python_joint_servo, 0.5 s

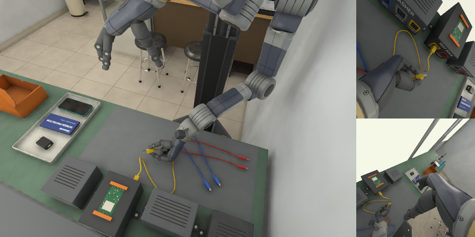R joints -63 90 55 84 -110 -99 41, 488 -125 440, 2 5 -100, 36 -93 -4, 96, tips 15 -12 123, 21 106 124, 4 106 125, -13 107 122, -28 104 102. L joints -8 16 -27 75 21 -52 99, 489 -105 54, 7 -91 -41, -56 -38 73, 2, tips 16 -34 124, 16 -57 125, 7 -45 63, -10 -43 56, -22 -41 51. Torso joints 653. Base. Camera 802 85 706, -59 -18 -78, -33 94 3
right.servo_j([-1.101, 1.567, 0.956, 1.466, -1.923, -1.720, 0.715])
right.gripper.move(0.096)
right.move_thumb(0.015, -0.012, 0.123)
right.move_index(0.021, 0.106, 0.124)
right.move_middle(0.004, 0.106, 0.125)
right.move_ring(-0.013, 0.107, 0.122)
right.move_little(-0.028, 0.104, 0.102)
left.servo_j([-0.140, 0.280, -0.463, 1.311, 0.369, -0.910, 1.735])
left.gripper.move(0.002)
left.move_thumb(0.016, -0.034, 0.124)
left.move_index(0.016, -0.057, 0.125)
left.move_middle(0.007, -0.045, 0.063)
left.move_ring(-0.010, -0.043, 0.056)
left.move_little(-0.022, -0.041, 0.051)
torso.move(0.653)
base.move(0.000, 0.000, 0.000)

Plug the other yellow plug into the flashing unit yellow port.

left.servo_j([-0.104, 0.217, -0.371, 1.338, 0.436, -0.878, 1.934])
left.gripper.move(0.000)
left.move_thumb(0.017, -0.046, 0.121)
left.move_index(0.017, -0.047, 0.122)
left.move_middle(0.007, -0.045, 0.064)
left.move_ring(-0.011, -0.043, 0.055)
left.move_little(-0.021, -0.041, 0.051)
